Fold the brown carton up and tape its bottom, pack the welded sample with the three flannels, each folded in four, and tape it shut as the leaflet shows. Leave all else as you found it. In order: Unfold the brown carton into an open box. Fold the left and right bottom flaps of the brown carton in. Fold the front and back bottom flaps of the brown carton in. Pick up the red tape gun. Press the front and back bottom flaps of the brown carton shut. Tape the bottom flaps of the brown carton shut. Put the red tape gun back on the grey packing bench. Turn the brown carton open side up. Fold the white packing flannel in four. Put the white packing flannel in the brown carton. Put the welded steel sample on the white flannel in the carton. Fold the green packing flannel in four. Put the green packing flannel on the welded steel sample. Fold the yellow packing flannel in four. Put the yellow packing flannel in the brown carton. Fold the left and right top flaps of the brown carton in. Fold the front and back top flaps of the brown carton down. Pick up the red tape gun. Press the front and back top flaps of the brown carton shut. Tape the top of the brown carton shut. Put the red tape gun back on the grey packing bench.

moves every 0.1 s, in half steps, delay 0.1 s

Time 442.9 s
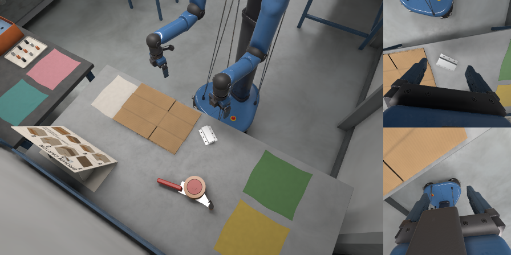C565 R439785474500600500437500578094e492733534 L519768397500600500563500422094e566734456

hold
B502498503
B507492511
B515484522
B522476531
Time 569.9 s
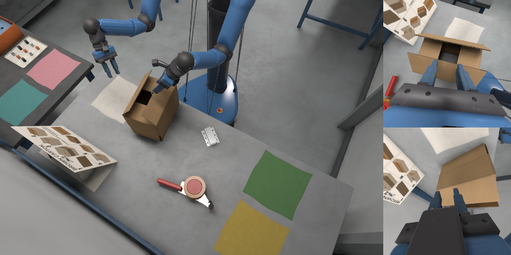C565 R389738433519586453572521566037e426729511 L445735411437577504525516595053e525734460

R423498549513522506506 L503496521502508501512
R421498548515522507500 L503496521502508501500
R421500548515522507505 L503494518501508503511
R421498548515522507500 L503494518502508504500
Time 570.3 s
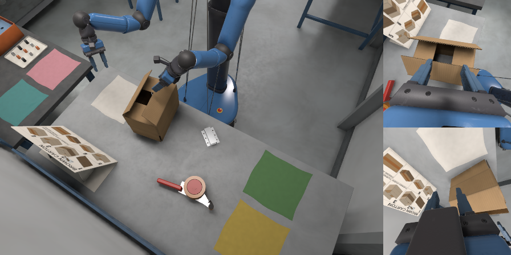C565 R371738444507591460581518555049e419727512 L446734415436576508531515594077e526735461

R424498547515522507504 L503496518502508504509
R431498542513520506500 L504496517501506503500
R442498537511516505500 L504496517502506501504
R454496528508512503500 L502496513
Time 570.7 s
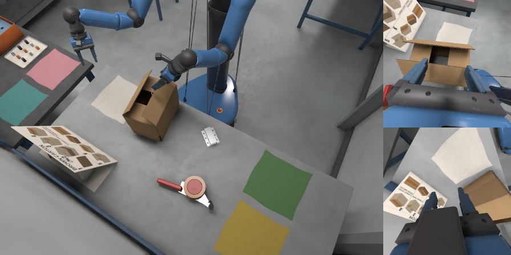C565 R355738454498595469589516544053e412723513 L447733419435575513535515592094e527736462

R470498519505510503500 L502498508502502501500
R485498509
R496500502502502501503 L502500501500502500500
hold
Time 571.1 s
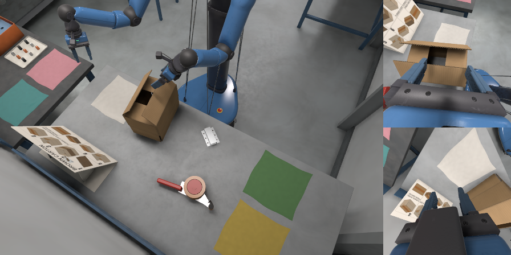C565 R349738458495596472591516539053e409721513 L447733421435574515537515592094e527736462

hold
hold
hold
B501500502
R502498501 B504501508
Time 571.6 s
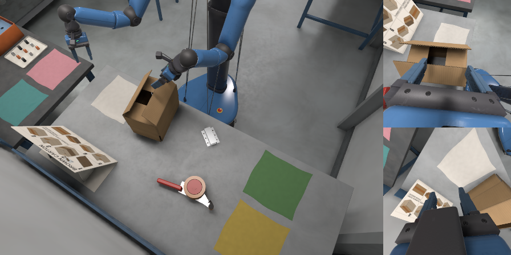C565 R349738457495596473591516539056e409721513 L447733421435574515538515592094e527736462

B508503515
B512504523
B516505531
B520506539
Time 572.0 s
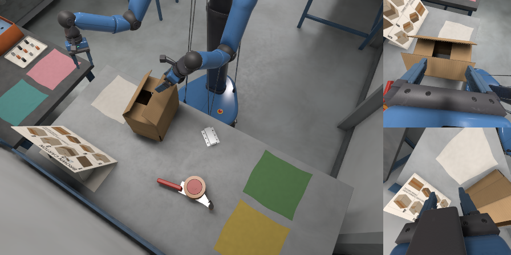C565 R352737448496596472589516543056e410721505 L451733415434574512533515593094e529736459

B523508544
B525509550
B527510555
B529510559
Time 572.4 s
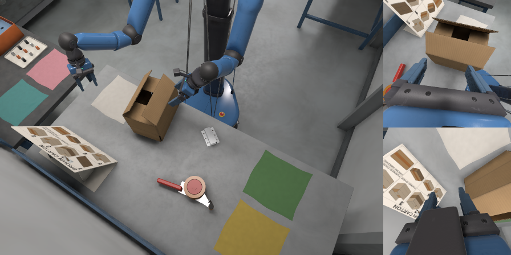C565 R365738410501596472581516556056e413721481 L469733394433574501518515597094e538736452

B531511562
B532511564
L501500498 B532512566
B532512565
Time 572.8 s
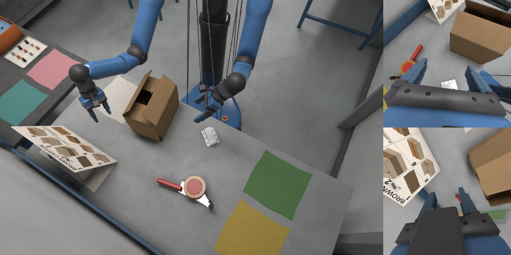C565 R390738369506596473569516571056e422721448 L494733373434574488499515599094e550736443

B532511564
B531511562
B529511559
B527509554
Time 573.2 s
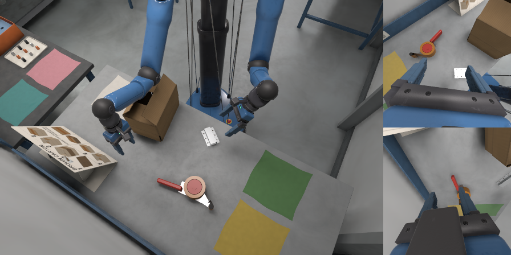C565 R418738337510596474555516582056e439721416 L521733359437574477482515597094e566736437

B524508549
B522507544
B519506537
B515505530
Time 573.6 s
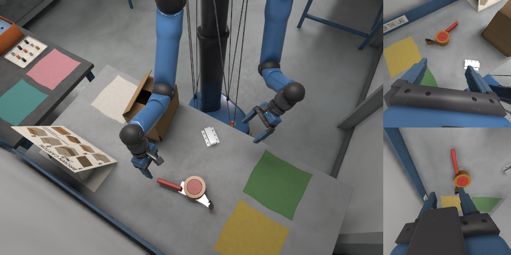C565 R451738310514596477541516590056e456721394 L548733350442574467466515593094e578736435

B511504523
B507502515
B503501507
hold
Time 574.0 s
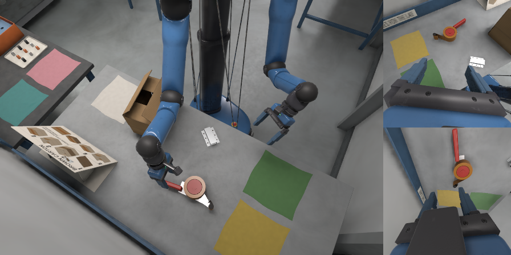C565 R465738302516596478535516592056e466721385 L559733347444574463460514590094e584736434

hold
hold
hold
hold
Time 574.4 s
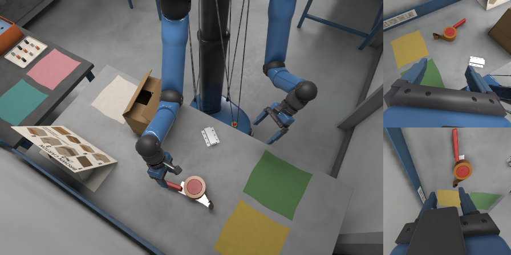C565 R464738303516596477535516592056e466721385 L558733348444574463460515590094e584736434

hold
hold
hold
R498512503
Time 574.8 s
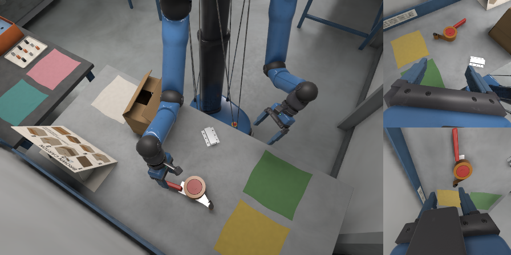C565 R464738303516596477535516592056e466721385 L559733348444574463460515590094e584736434

R499530506503500499497
R500548507507500500500
R501562510507500500500
R500576512507500500500
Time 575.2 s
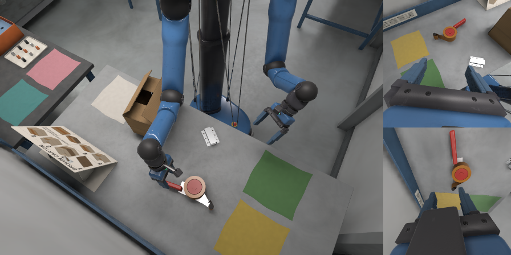C565 R464744304516597480535513593056e466722386 L559733348444574463460515590094e584736434

R499584513509500501500
R498588515509500501500
R498588515509500501500
R499588513509502501500
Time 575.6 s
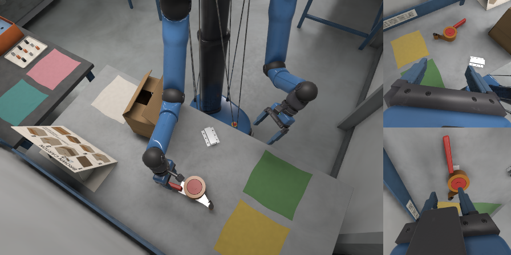C565 R464763306516598487535507594053e467726391 L559733348444574463460515590094e584736434

R500588512507502500496
R501588510506500499500
R501588506504500500500
R502588501502500501500
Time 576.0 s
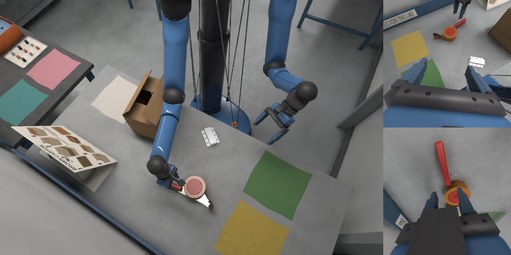C565 R464785309517598493535500594049e467727392 L559733348444574463460515590094e584736434

R503586499
R504578498
R504566498500500500497
R503548499
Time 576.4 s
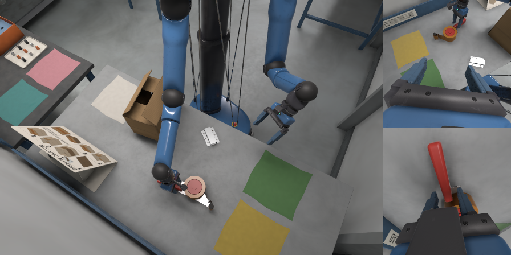C565 R465804309516598494535499594049e467724389 L559733348444574463460515590094e584736434

R503532499
R500516500
hold
hold
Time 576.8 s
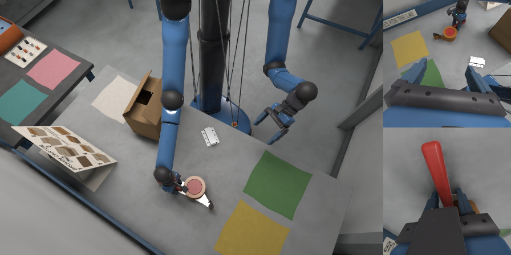C565 R465811309516598494535499594046e467721385 L559733348444574463460515590094e584736434

R500498500500500500460
R500500500500500500460
R500500500500500500469
hold
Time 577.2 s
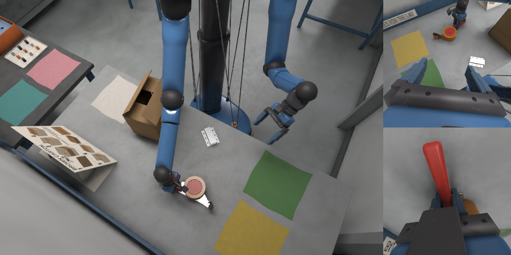C565 R465810309516598494535500594027e466721385 L559733348444574463460515590094e584736434

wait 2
R500488500
R500474500
R501458498498500499500
R501446503
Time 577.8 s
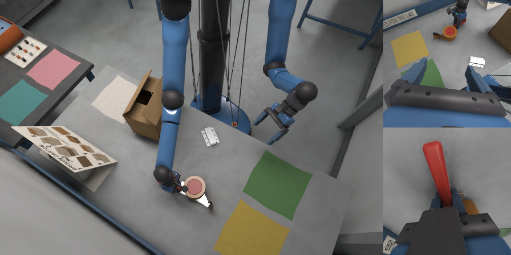C565 R465808309516599494535500594026e467722386 L559733348444574463460515590094e584736434

R501442503
R499446502
R499456502
R500470500
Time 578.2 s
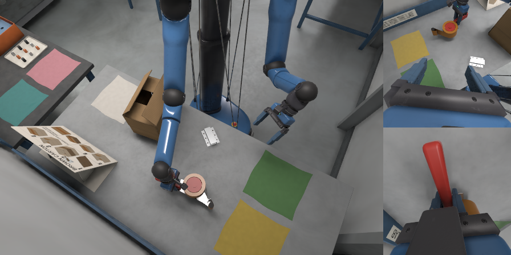C565 R465797309515599494535500594026e468726391 L559733348444574463460515590094e584736434

R500482500
hold
hold
hold
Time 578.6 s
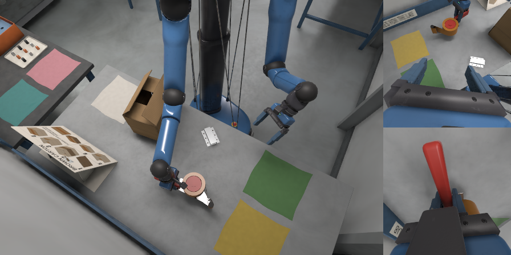C565 R465793309515599494535500594026e468726391 L559733348444574463460515590094e584736434

R499494497494500499500
R497490493487500502500 L500500504
R496484491482500506500 L497500508500498500500
R497480489477500507500 L496498510502496501500
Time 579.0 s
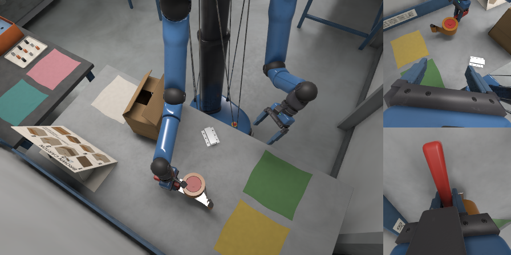C565 R464792308513598488535507593026e468728393 L558733348444574463460515590094e584736435

R492474486473500509500 L496498510
R492470483471500513500 L496500510500496500500
R491468480468500513500 L495500511500496500500
R491466480468500513500 L495500511502496501500
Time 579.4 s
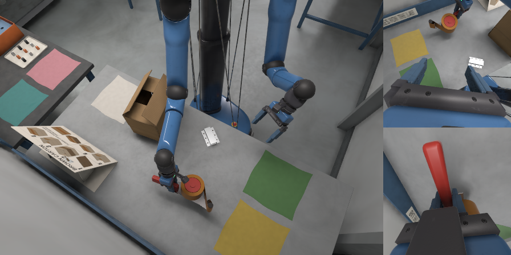C565 R462786304504594468534529589026e470733401 L558733350445574462457514589094e584737436

R491462480470500514500 L495500511
R492460479470500514500 L496500510499496502500
R492458479469500516500 L496500510501496503500
R492456479471498517500 L495500511502496501500
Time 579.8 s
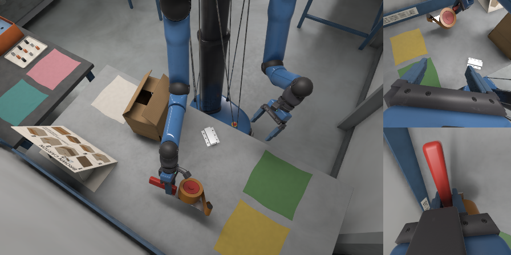C565 R460779299492584446528553580026e472736409 L557734352445574461454513588094e583738439

R493454477471498517500 L495500511
R495452478471498517500 L496500510500496500500
R497452479471496517500 L496500510502496501500
R498450477471494517500 L495500511502496501500
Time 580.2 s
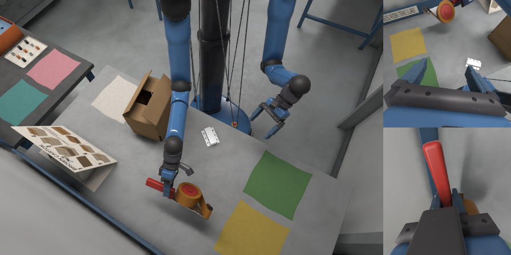C565 R459770294483570431519571568026e474738414 L556734354446574460452512587094e582738441

R500450477471494517500 L495498511
R504450479471494517500 L495500511500498500500
R506448478472494518500 L496500510502496501500
R511448479472492518500 L496500510501496503500
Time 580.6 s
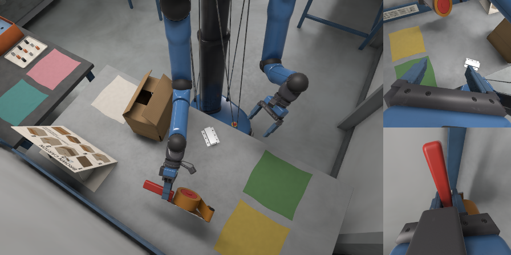C565 R459758288477548415503587548026e475739417 L555734356447574459449511586094e582739443

R513448480473490516500 L496500510501496503500
R517448480474490519500 L495500511502496501500
R522446480474488519500 L495500511500496500500
R524448480475486517500 L496500510500496500500
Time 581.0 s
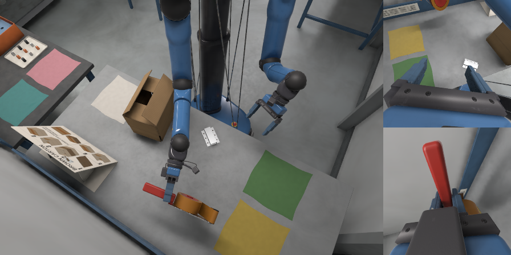C565 R462747283477526406486594530026e475740418 L554734358447574458446509584094e581740445

R528448482475486517500 L496498510502496501500
R532448482474486519500 L495500511
R537450483474486519500 L495500511502498501500
R540452485477484519500 L495500511500496500500
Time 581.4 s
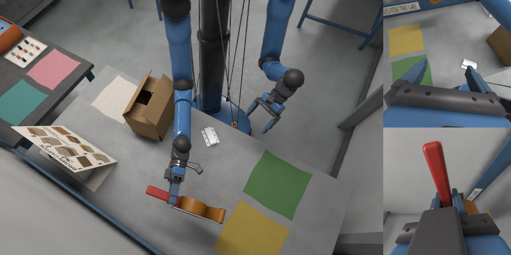C565 R468736279486505401469595509026e476739417 L553734360448574457444508583094e581740448

R542452486477482519500 L496500510500496500500
R543452487477482519500 L495500511502496501500
R547456489480482518500 L495500511502496501500
R549454490480482518500 L496500510
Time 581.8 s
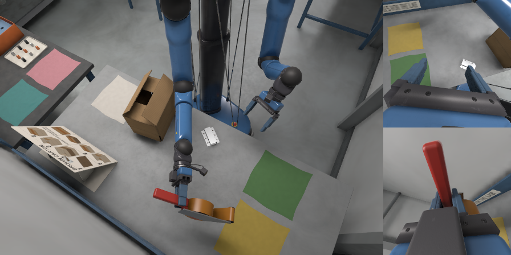C565 R478726275500487401455588488026e476738414 L552734362449574456442508581094e581741450

R550458491480480518500 L496500510502496501500
R553460495481478519500 L495500511
R553460498481478519500 L495498511499496502500
R553462498481478519500 L495498511499496502500
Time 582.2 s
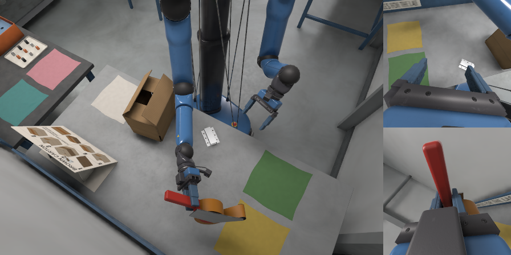C565 R490718273518474405445577468026e477737409 L551735364450574456440507579094e580741452

R554464500481478519500 L495500511502496501500
R554468503482478517500 L496500510502496501500
R555472506484478518500 L496500510
R556476509484476518500 L496500510500496500500
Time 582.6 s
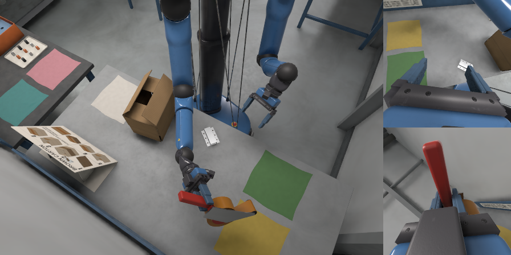C565 R501712273536466413442565451026e477734404 L550735366451574455437506578094e580742454

R554476512484476518500 L495500511502496501500
R554478515486476519500 L494500513502496501500
R553480517486476519500 L495500511
R552486518486476519500 L496498510500496500500
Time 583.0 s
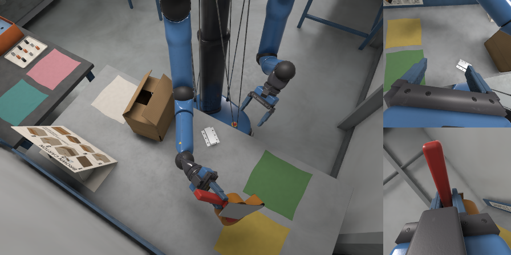C565 R515707276559465427445548432026e477731399 L549735368452574454435505576094e580742457

R553488521486474519500 L496498510502496501500
R554490524488474519500 L495500511502496501500
R551492524488476519500 L495502511
R550492526488474519500 L495500511501496503500
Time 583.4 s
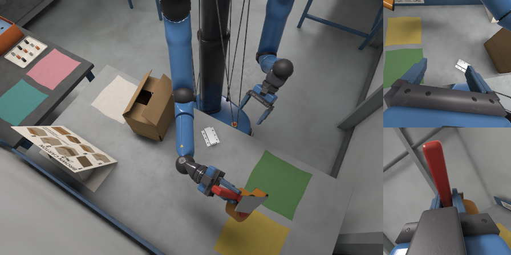C565 R527706280577470444453533418026e478728394 L548735370453574453432504574094e579743459

R549494528490474520500 L495498511
R548496529490474520500 L495498511500496500500
R548498529493474519500 L496500510
R547500531493474519500 L496500510502496501500
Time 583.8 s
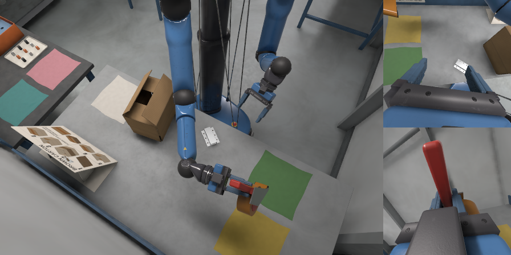C565 R538705286591480463467520408026e479724388 L547735372454574452430503572094e579743461

R545502533493472519500 L495500511
R544502532495472520500 L495500511502496501500
R544500532496472518500 L495500511
R543502534496472518500 L495500511500496500500
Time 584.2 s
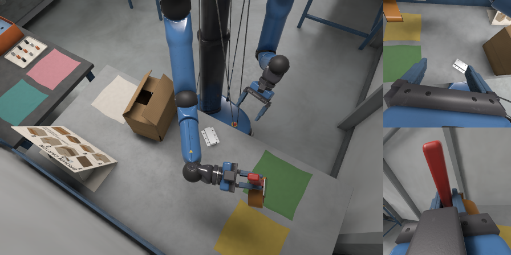C565 R547706292598492481482513402026e482719383 L546735374454574451428501570094e579743463

R541504532497472520500 L495500511
R539504531497474520500 L495500511501498503500
R533502530499476516500 L496500510501496503500
R529502525502480515500 L497500508
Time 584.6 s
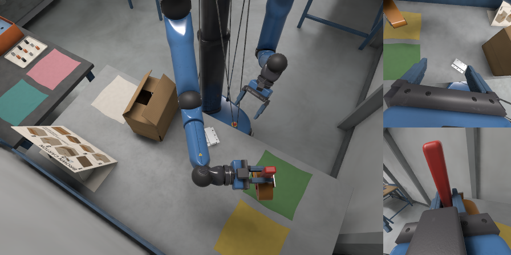C565 R556708299600507503502510401026e486712376 L545736376455574451427501568094e579743466

R521500520502484513500 L497500505500498500500
R513498513500488507500 L497498505
R506498506 L498498503
R501498503
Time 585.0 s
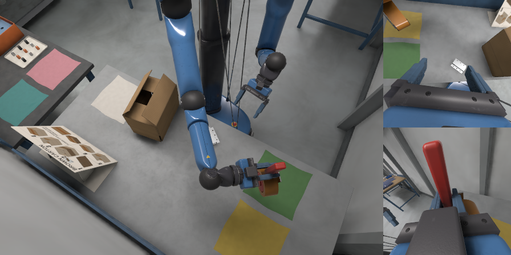C565 R561709304597517516514513402026e489707373 L544736377455574450426500567094e580743467

hold
R499496502500500500500
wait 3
R501496503 L501498503
hold
